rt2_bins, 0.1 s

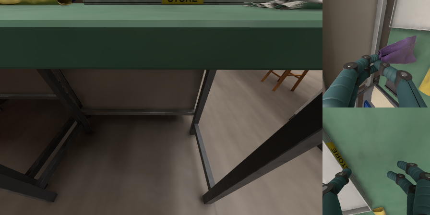R 456 -15 66, 4 8 -100, -95 30 -1, 84, tips 0 -61 146, 12 50 147, -12 30 147. L 645 285 280, 71 0 -70, -70 -10 -71, 0, tips 0 3 145, 12 -3 148, -12 -1 146. Base. Head 0 43. Camera 173 0 8, 73 0 -68, 0 -100 0

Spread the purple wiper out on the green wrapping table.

0 128 128 128 128 128 128 85 128 128 128 128 128 128 128 128 128 128 128 128 128 128 128 255 128 128 128 128 128 128 128 128 128 128 128 128 128 128
